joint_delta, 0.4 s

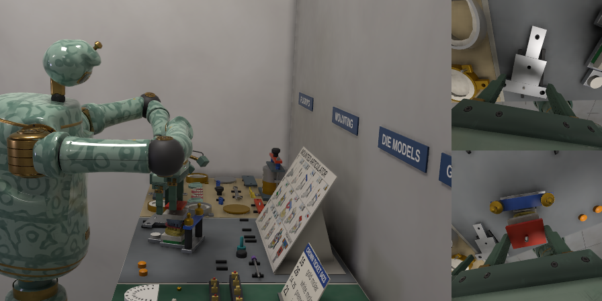R joints 99 12 -88 103 -126 113 68, 409 14 982, -1 0 -100, -23 -97 0, 67. L joints 113 49 -119 132 -119 84 42, 365 198 911, 0 -1 -100, -26 -97 1, 81. Torso joints 296. Base. Camera 441 -1476 1426, 7 98 -19, 100 -7 3

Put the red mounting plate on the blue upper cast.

R496495500499498498505490 L500500500500500500500500 B500500500
